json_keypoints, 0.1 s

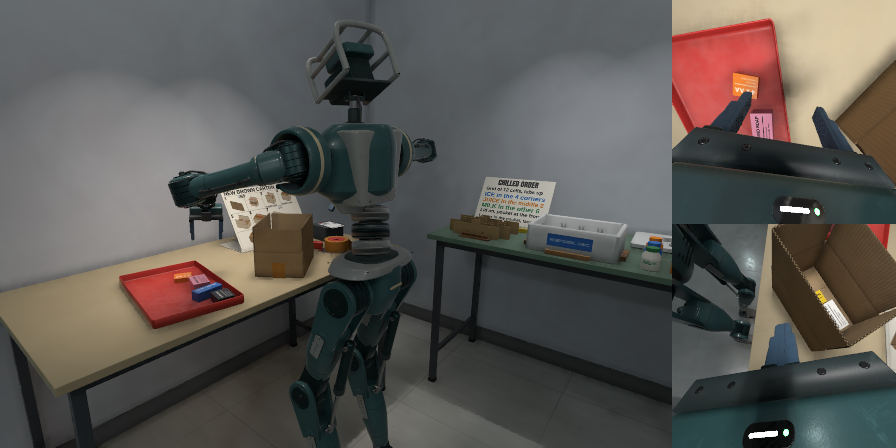R 324 -233 231, 0 67 -74, 94 25 23, 0. L 567 189 160, 18 -5 -98, -52 -85 -5, 86. Base. Camera -720 956 552, 63 -74 -24, -76 -65 0
{"right": {"points": [324.0, -313.5, 319.8, 315.1, -235.9, 228.2, 333.9, -230.9, 232.8]}, "left": {"points": [545.0, 195.0, 278.0, 539.5, 144.0, 157.3, 594.6, 233.9, 163.1]}, "base": [0.0, 0.0, 0.000]}

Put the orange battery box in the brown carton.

{"right": {"points": [324.1, -313.8, 319.8, 315.1, -236.2, 228.2, 333.9, -231.2, 232.8]}, "left": {"points": [569.5, 244.5, 244.3, 563.0, 191.3, 124.7, 615.8, 282.7, 127.8]}}
